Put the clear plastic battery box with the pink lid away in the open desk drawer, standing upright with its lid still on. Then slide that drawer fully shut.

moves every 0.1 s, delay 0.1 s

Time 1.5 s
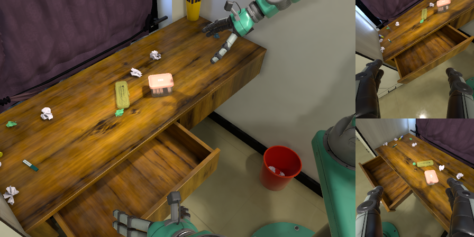C550 R527632438426567496493498600126t500425646i512574647m488574647e632555426 L486648304457567560590534526126t500575645i512426647m488426647e561566235

hold
R497504504500500499500t500506500i500494500m500494500
R492511509500500497500t500512500i500489500m500489500
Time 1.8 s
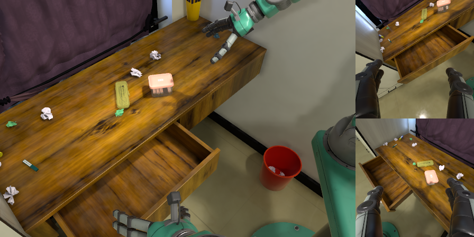C550 R527632438426567497493498600126t500425646i512574647m488574647e632555426 L486648304457567560590534526126t500575645i512426647m488426647e561566235

R487519515500501495500i500489500m500489500
R482526520500501494500t500508500i500494500m500494500
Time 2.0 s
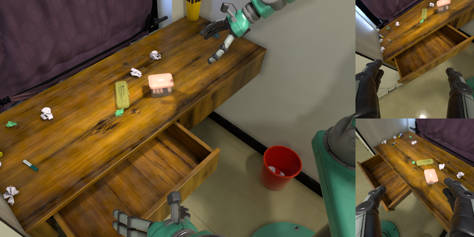C550 R525636440428569496493498600115t500433646i512565647m488565647e629555428 L486648304457567560590535526126t500575645i512426647m488426647e561566235

R479531523500501493500t500503501i500497501m500497501
R477534524501501492500t500497500i500499500m500499500
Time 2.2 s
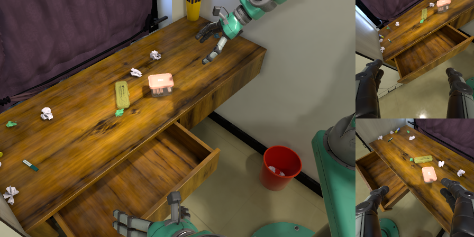C550 R521642445431573496493499600107t500438646i512562647m488562647e622557432 L486648304457567560590535526126t500575645i512426647m488426647e561566235

R475535526501501492500t500500499i500497499m500497499
R475536525500502492500t500502499
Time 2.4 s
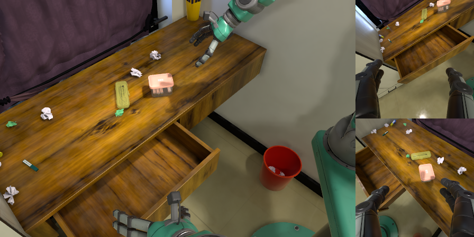C550 R516649451436577496493499600108t500436646i512561647m488561647e612559436 L486648304457567560590535526126t500575645i512426647m488426647e561566235

R475537524501502492500t500505500i500498500m500498500
R475537521501502493500t500515501i500490501m500490501
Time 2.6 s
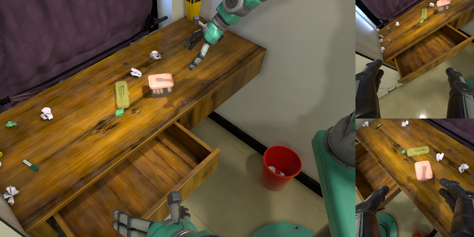C550 R510657456441580496494501600103t500438646i512559647m488559647e602563440 L486648304457567560590535526126t500575645i512426647m488426647e561566235

R474538520501502494500t500502500i500498500m500498500
R474541515501501495500t500498500i500502500m500502500
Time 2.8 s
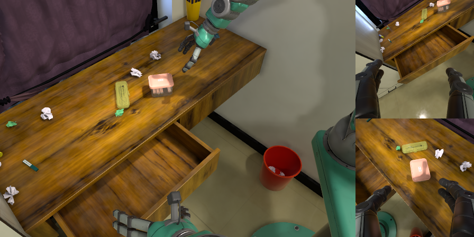C550 R505665461445583496495501600092t500445646i512555647m488555647e592567443 L486648304457567560590535526126t500575645i512426647m488426647e561566235

R476538509501501497500t500493499
R479537502
